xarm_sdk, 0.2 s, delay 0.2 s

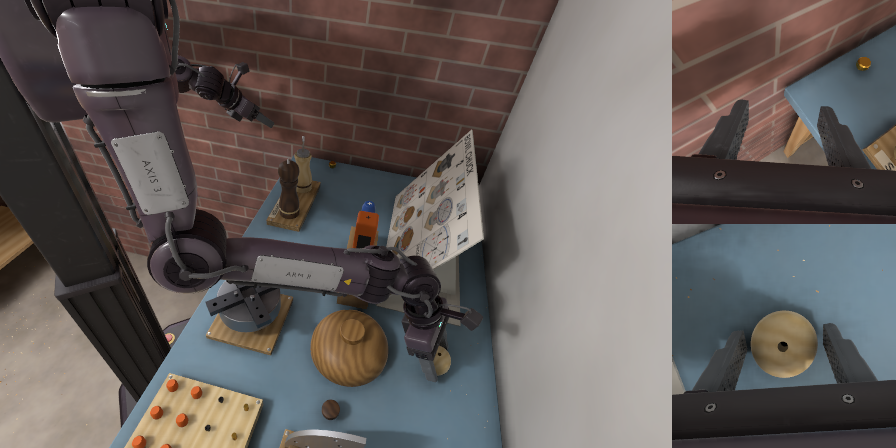R 463 -482 26, 24 -35 -90, -83 -56 0, 65. L 393 340 158, 73 16 -67, 22 -98 0, 59. Base. Camera 88 -668 680, 38 63 -67, 89 -45 8
right.set_servo_cartesian([463.0, -481.7, 25.8, -179.8, -25.3, -56.2])
right.set_gripper_position(504)
left.set_servo_cartesian([392.8, 340.1, 157.5, 179.7, -48.0, 12.7])
left.set_gripper_position(455)
base.move(0.0, 0.0, 0.0)

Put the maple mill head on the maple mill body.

right.set_servo_cartesian([463.6, -481.9, 24.1, -179.8, -25.2, -56.1])
right.set_gripper_position(426)
left.set_servo_cartesian([392.6, 340.2, 157.6, 179.6, -48.0, 12.7])
base.move(0.0, -0.1, 0.0)
